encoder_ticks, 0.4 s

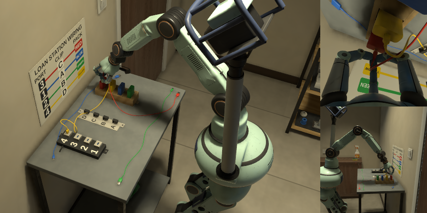R joints 14 38 96 26 11 -118, 627 -141 98, 50 -6 -87, 17 98 3, 2, tips 0 -11 133, 5 10 131, -5 2 130. Torso joints 290. Base. Camera -126 1216 1435, 22 -67 -70, -93 -36 5
2203,2476,3141,2348,2172,710,2,0,-11,133,5,10,131,-5,2,130,290,0,0,2048

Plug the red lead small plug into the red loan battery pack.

2204,2480,3141,2357,2169,701,0,0,-1,127,-1,-1,124,0,-1,125,290,0,0,2048
